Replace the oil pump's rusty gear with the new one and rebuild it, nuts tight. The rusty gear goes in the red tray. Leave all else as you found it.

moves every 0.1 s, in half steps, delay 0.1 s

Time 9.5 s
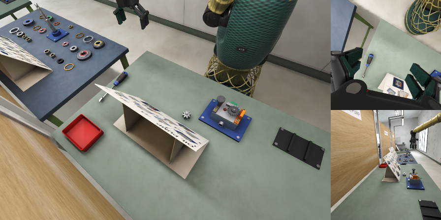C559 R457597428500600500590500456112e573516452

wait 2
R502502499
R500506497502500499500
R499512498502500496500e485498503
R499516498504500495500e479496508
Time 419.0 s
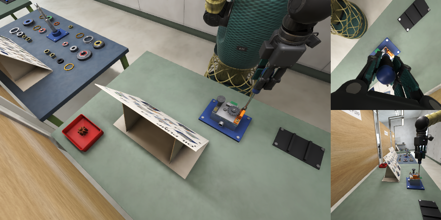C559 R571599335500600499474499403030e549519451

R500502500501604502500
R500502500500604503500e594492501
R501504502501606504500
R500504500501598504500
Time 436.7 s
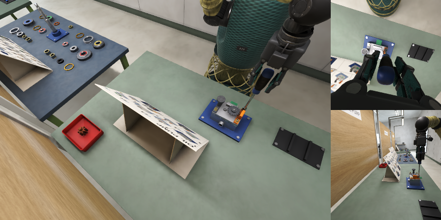C559 R571600334500600499583500444042e525530445

R499502498502396499500e446544477
R500500500502396499500
R500500500500396500500e456544477
R500500500500396500500
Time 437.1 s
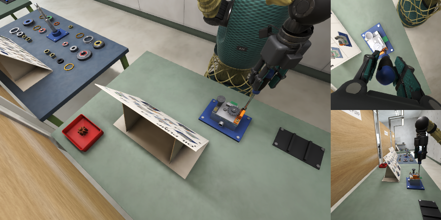C559 R571600335500600500598500520042e513539440

R500500500500396500500e462544475
R503500500500396500500
R502500499500396500500e471544477
R500500500500394500500
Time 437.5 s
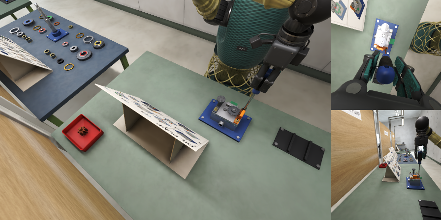C559 R571600335500600500555500583042e505549435

R500502500501394502500e475544476
R501500502500396500500
R502500499500396500500e479542478
R500500500500396500500
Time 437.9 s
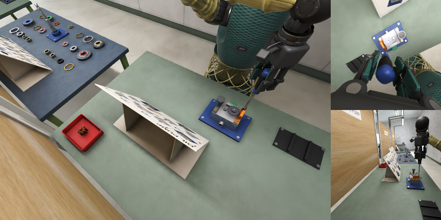C559 R571600335500600500479500598042e500558430

R500500500500396500500e485540479
R501500502500418500500
R502500499500460500500
hold
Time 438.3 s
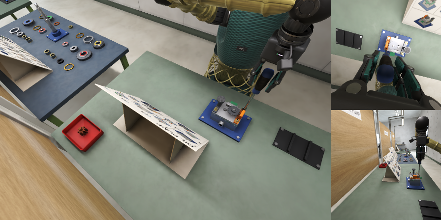C559 R571600335501600500419501559042e497566426

R503500500
R501500502500502500460
R500500500500500500460
R500500500500500500460
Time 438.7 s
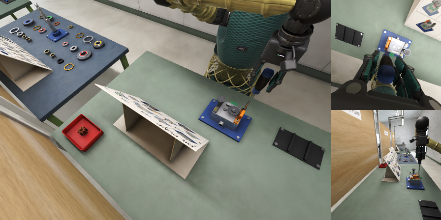C559 R571600335500600500417500556042e497566426

R500500500500500500472
R500500500500508500500
R501500502500544500500e505486506
R503500500500584500500e511472512
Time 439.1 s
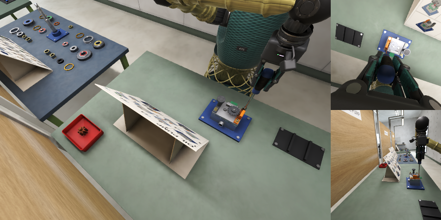C559 R571600335501600500418501557027e497566426

R503500500500602500500
R502500499500604500500e518460519
R500500500501604502500
R500500500501604502500e524460520
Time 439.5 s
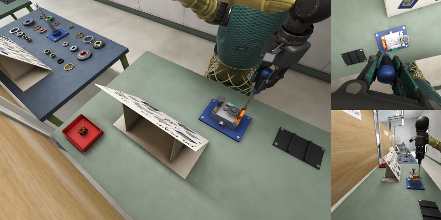C559 R571600335500600499474501597027e499558430

R500500500500606500500
R500502500500606500500e528460522
R500502500501604502500
R501502502501604502500e536458519
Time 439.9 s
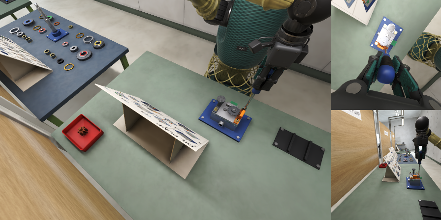C559 R571600335501600499551500586027e505550435

R501502502501606502500
R500502500503604500500e541458520
R500502500503604500500
R503502500501604502500e547460520
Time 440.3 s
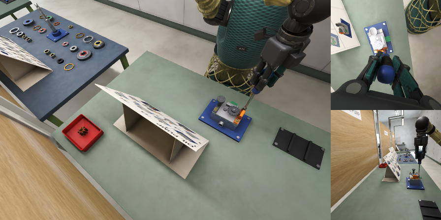C559 R571600335501600499597500525027e512540440

R501502502501604502500
R500502500501604502500e556460519
R500502500501606502500
R502502499502604503500e566460516
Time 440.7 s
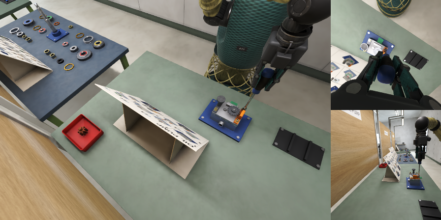C559 R571600335501600499586499448027e523532445

R503502500502604503500
R500502500501604502500e575466515
R500502500501604502500
R500504500502606503500e581474510
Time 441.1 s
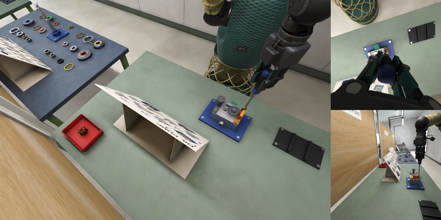C559 R571600334501600499523499403027e537523449

R501504502504606502500
R501504502503604500500
R501504502501604502500e588486506
R501504502502604503500
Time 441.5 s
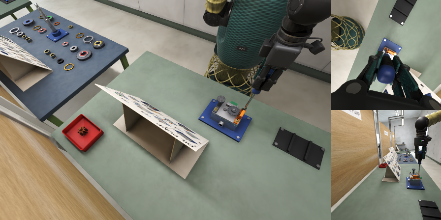C559 R571600335501600499447500415027e554518452

R500504500504604502500e593494499
R500504500502598503500
R501504502502560503500
R501504502502520503500
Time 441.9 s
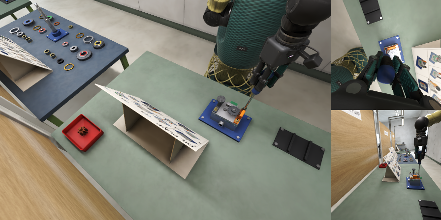C559 R571600334502600499403501476027e573517452

hold
hold
R501504502502498503515
hold
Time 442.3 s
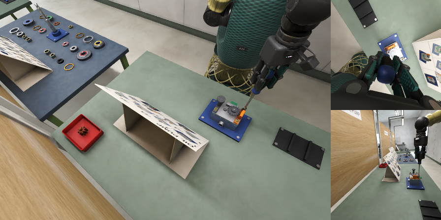C559 R571600334501600499401501486027e576517452

hold
hold
R503498500500492500500
R502498499500456500500e455498503
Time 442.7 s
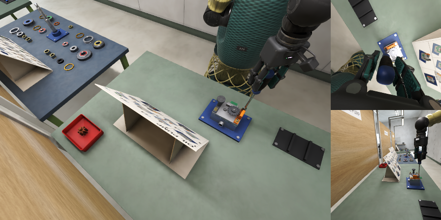C559 R571600335500600500401500485042e576517452

R500500500500416500500
R497500500500398500500e411504500
R500500500500396500500
R501498502500396500500e410514496
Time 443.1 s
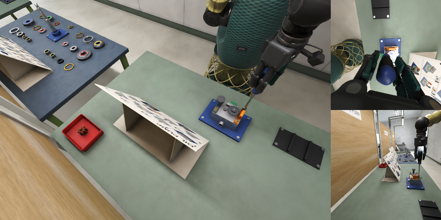C559 R571600335500600500422500438042e563517452

R501500502502396499500
R500500500500396497500
R502498499499396498500e419526487
R500498500500396500500
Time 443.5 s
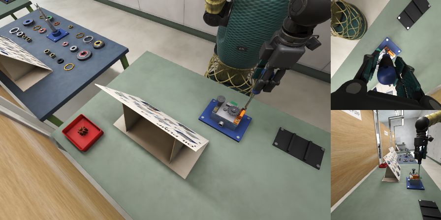C559 R571600335500600500489500401042e545521450

R500500500500394500500e424534481
R502500499500396500500
R500500500500396500500e433540479
R501500502502396499500
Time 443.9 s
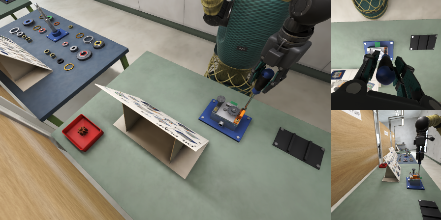C559 R571600334500600499563500422042e529527447

R500500500502396499500e444542477
R502500499500396500500
R500500500500396500500e452544478
R500500500500396500500
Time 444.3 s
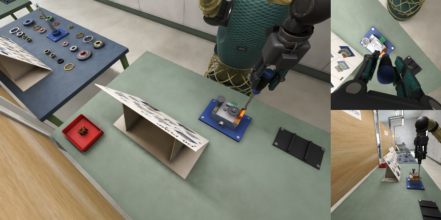C559 R571600335500600500600500490042e517536442

R500502500500396500500e458544476
R501500502500396500500
R502500499500396500500e465544476
R502500499500396500500
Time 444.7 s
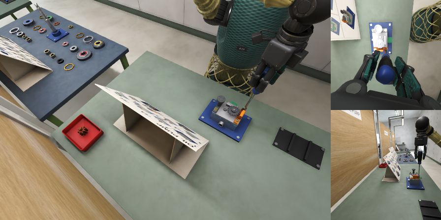C559 R571600335500600500577500564042e508546437

R500500500501396502500e472544475
R501500502501394502500
R500500500500394500500e476544478
R500500500500396500500
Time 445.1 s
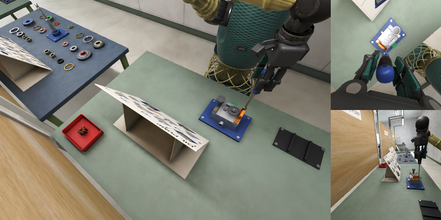C559 R571600335500600500508500600042e502555432

R500500500500396500500e481542477
R502500499500396500500
R500502500500402500500e486538478
R501500502500440500500
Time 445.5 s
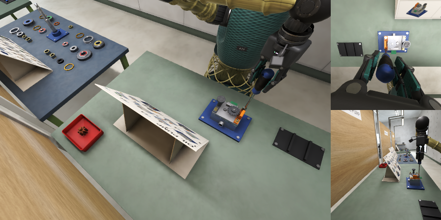C559 R571600335500600500435500576042e497564427

R500500500500478500500
hold
hold
R502500499501502502460
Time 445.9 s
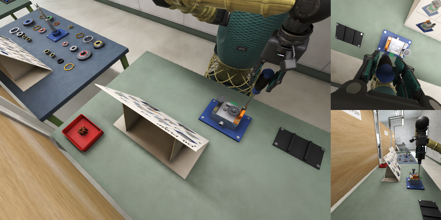C559 R571600335500600500417501555042e496567426

R503500500501502502460
R503500500500500500460
R500500500500500500469
R500500500500508500500
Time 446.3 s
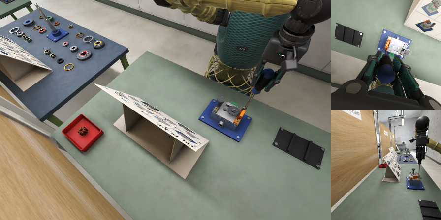C559 R571600335500600500417500556030e497567426

R500500500500546500500e504486509
R500500500500586500500
R500500500500604500500e515462521
R501500502500608500500
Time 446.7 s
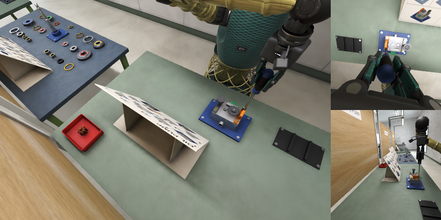C559 R571600335501600500440500580030e498563428

R500500500501608502500e520458520
R500500500501608502500
R500500500501608502500e527458520
R501502502501608502500
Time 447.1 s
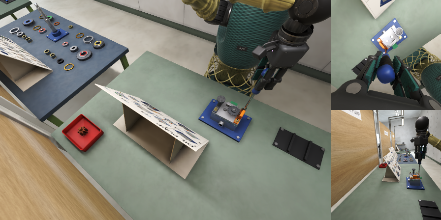C559 R571600334501600500517500599030e502554432

R501502502501608502500e532458521
R501502502501608502500
R500502500500608500500e538458522
R500502500500608500500
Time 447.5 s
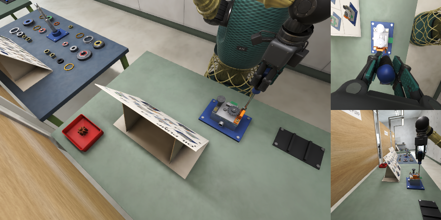C559 R571600335500600500584500555030e508545438

R502502499501608502500e547456520
R503502500501608502500
R502502499501608502500e556458519
R500502500501608502500
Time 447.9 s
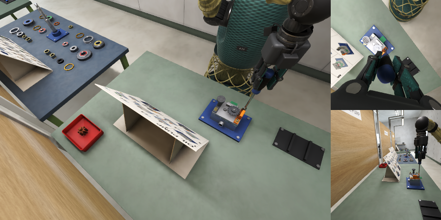C559 R571600335501600499597499477030e518535443

R500502500501610502500e563460519
R501502502501610502500
R501504502501612502500e576462517
R501504502502614503500
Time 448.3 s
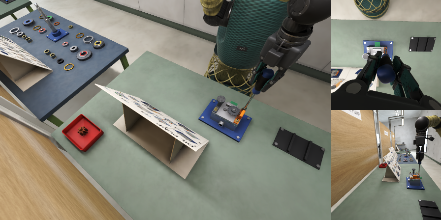C559 R571600335501600499552499414031e530527447

R500504500503614500500e584468514
R501504502501614502500
R501504502501616502500e589476510
R501504502501610502500
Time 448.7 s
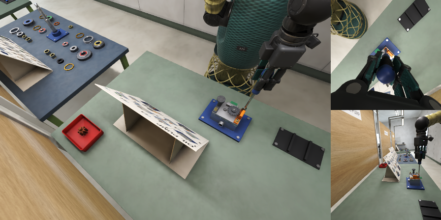C559 R571600334501600499474499403030e547520451

R501504502501572502500
R501504502501532502500
hold
hold
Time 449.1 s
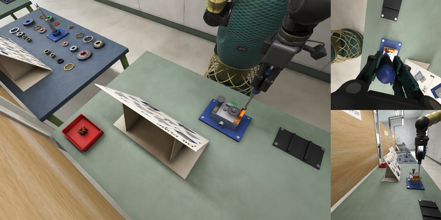C559 R571599334500600499433500426030e558518452

R501504502501496502500
R501504502501482502500
R500504500501482502500
R500502500
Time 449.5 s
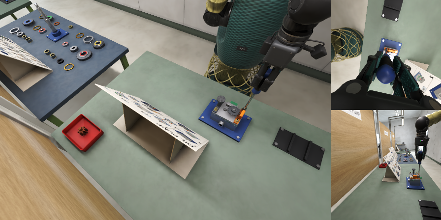C559 R571599335500600499437499422030e557518452

R500488500
R498472501501494502500e492500503
R490448503501476502500e472500505
R476436505500454500500
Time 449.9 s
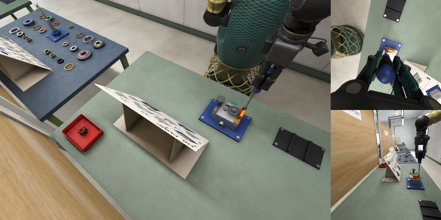C559 R571597334500600500440500420030e556518452

R464440504500432500500
R457456506500418500500e418518503
R456468504502412499500
R454476504502410499500
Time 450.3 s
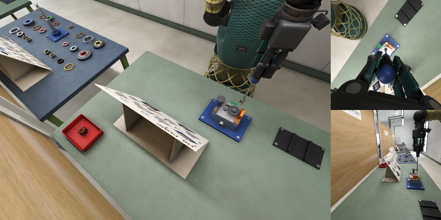C559 R564585336499600499483499401030e542519454

R454480504500410500500e420528499
R455486506500410500500e420532499
R453496507500410500500e424534498
R455508506500412500500e427536498
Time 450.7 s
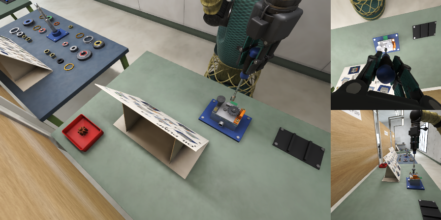C559 R554581337500600500549500413030e525526454

R459534505500418500500e429540497
R464556504500428500500e433542496
R475562503500452500500e452532495
R490552503502478499500e474518494
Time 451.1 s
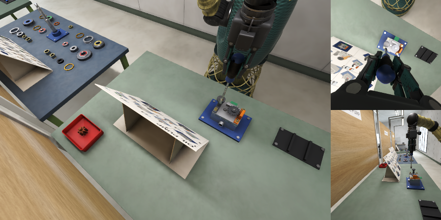C559 R544587338500600499590500457030e509534453

R501528502e489508495
Re499502498
hold
hold
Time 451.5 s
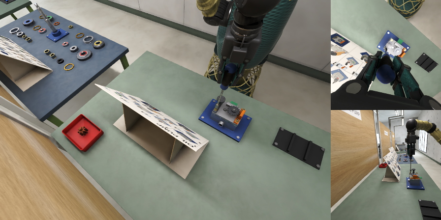C559 R543595338501600500594500467030e506537452

hold
hold
R502506499500500503500
R500512497
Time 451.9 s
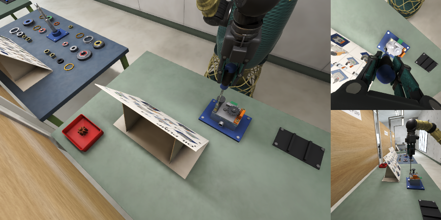C559 R543595338500600500594500466030e506537452

R500512497
R500508500
hold
hold
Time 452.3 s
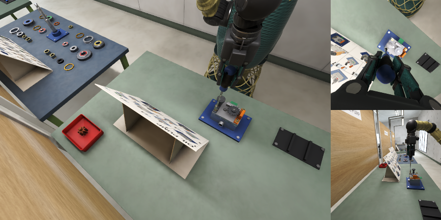C559 R543597337499600499594500466030e506537452

hold
R503502500
R504502502
R504502502
R504500502
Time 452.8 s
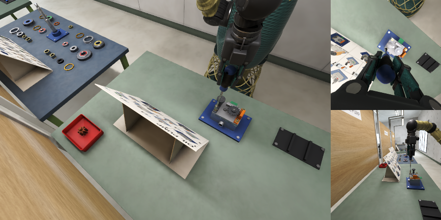C559 R543597337499600499594501466030e506536452

R503500500
R500500500
hold
hold
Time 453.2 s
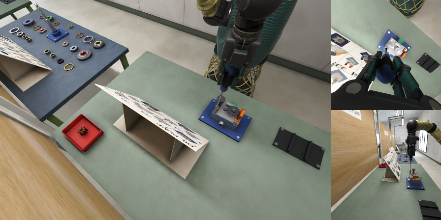C559 R544597338499600499594501466030e507536452

R499506498502500499500
R499510498
R499508498
R500502500
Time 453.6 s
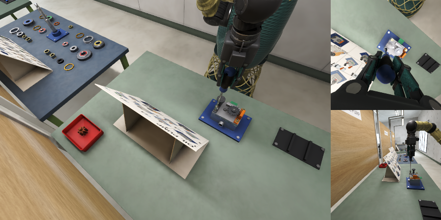C559 R543598337500600500594500466030e506537452

hold
hold
R500500500500546500500e516486505
R500500500500592500500
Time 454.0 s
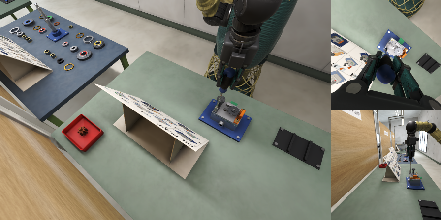C559 R543599337500600500594500466030e506537452

R503500500500608503500e555460512
R503500500500610503500
R500500500501610502500e566460509
R500500500501610502500
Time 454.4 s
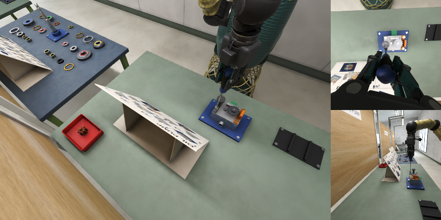C559 R543599337500600500546500411030e517529454

R502500499500610503500e575466505
R503502500500610503500
R500502500501610502500
R500502500501610502500e586476497
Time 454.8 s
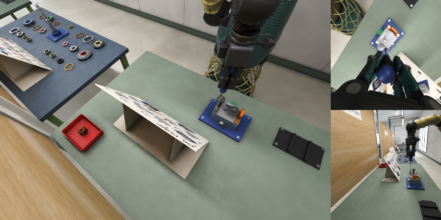C559 R543599337500600499465500406030e532522456

R500502500502610503500
R501502502502606503500e587484491
R501502502502582503500
R501502502501556502500
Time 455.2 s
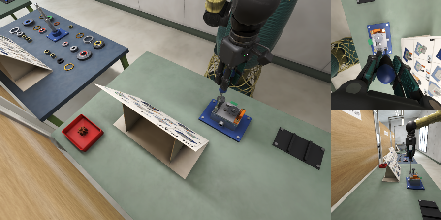C559 R543599337500600500408500462030e550517455

R498502501501546502500
R500502500501544502500e561500488
R500502500502540503500e592504480
R503502500502524503500e579504483
